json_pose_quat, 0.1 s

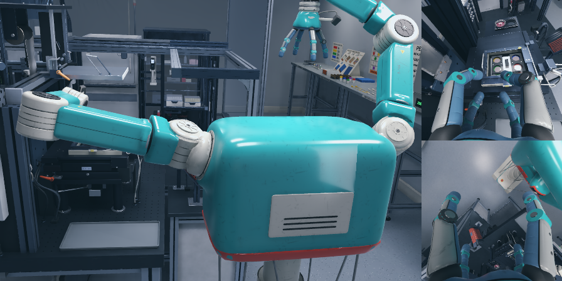R 330 -131 617, 0 0 -100, 0 100 0, 126, tips 0 -73 123, 72 0 123, 0 72 123, -72 0 123. L 483 576 346, 82 6 -57, 37 -82 44, 45, tips 0 29 123, 29 0 123, 0 -30 123, -29 0 123. Base. Camera -838 365 740, 93 -17 -32, -17 -99 4
{"right": {"position": [0.330, -0.131, 0.617], "rotation": [0.000, -0.001, -1.000, 0.000], "gripper": 0.126, "thumb": [0.000, -0.073, 0.123], "index": [0.072, 0.000, 0.123], "middle": [0.000, 0.072, 0.123], "ring": [-0.072, 0.000, 0.123]}, "left": {"position": [0.483, 0.576, 0.346], "rotation": [0.114, 0.842, 0.279, 0.447], "gripper": 0.045, "thumb": [0.000, 0.029, 0.123], "index": [0.029, 0.000, 0.123], "middle": [0.000, -0.030, 0.123], "ring": [-0.029, 0.000, 0.123]}, "base": [0.000, 0.000, 0.000]}

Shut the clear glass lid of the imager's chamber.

{"done": true}
